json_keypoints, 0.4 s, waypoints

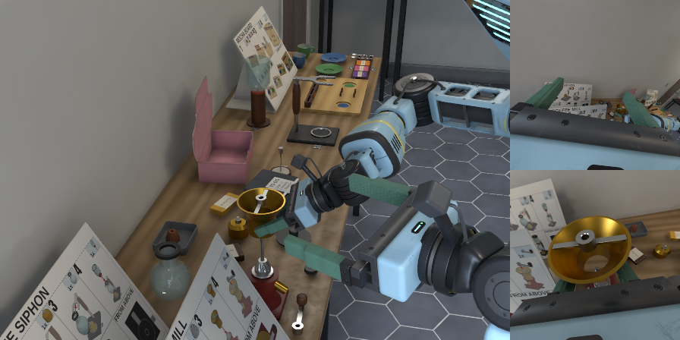R 574 -149 1022, 85 6 -52, 8 -100 2, 59. L 380 362 1400, 89 -46 -7, -44 -88 16, 110. Base. Camera 315 949 1792, 21 -84 -50, -97 -23 -2
{"right": {"points": [472.1, -156.0, 1084.7, 570.9, -109.3, 1021.1, 577.6, -188.2, 1022.9]}, "left": {"points": [274.2, 417.3, 1408.3, 351.6, 305.0, 1410.2, 409.4, 419.7, 1389.8]}, "base": [0.0, 0.0, 0.000]}

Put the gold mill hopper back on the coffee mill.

{"right": {"points": [471.0, -156.4, 1026.6, 570.2, -113.8, 963.7, 576.5, -182.9, 965.1]}, "left": {"points": [273.7, 416.7, 1408.7, 351.1, 304.4, 1410.6, 408.9, 419.0, 1390.3]}, "base": [0.0, -0.1, 0.000]}
